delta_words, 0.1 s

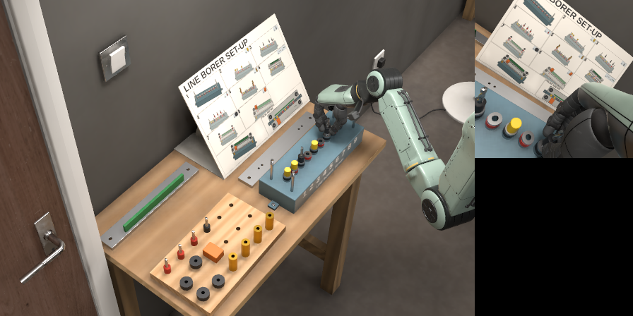R 249 1316 1339, -3 100 1, -72 -3 69, 7, tips 19 42 148, 31 69 150, 8 68 149, -13 52 68. Base. Camera 1426, 0 73 68, 100 0 0

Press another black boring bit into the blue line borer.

R down 13 tipaway 0 close 7t501523492i498487495m500490496r500499500
